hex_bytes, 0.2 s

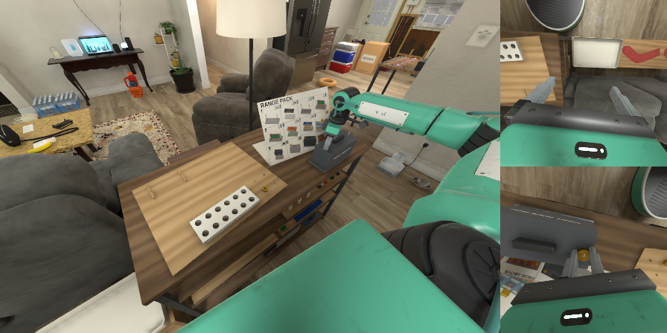R 341 471 602, 0 100 0, -53 0 -85, 22. L -472 235 69, 0 100 0, -89 0 -46, 110. Base. Head -28 45. Camera 602, 0 71 71, 100 0 0

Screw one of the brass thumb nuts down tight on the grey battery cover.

8008008008018007F6DEE800800800800800800000800800800800800
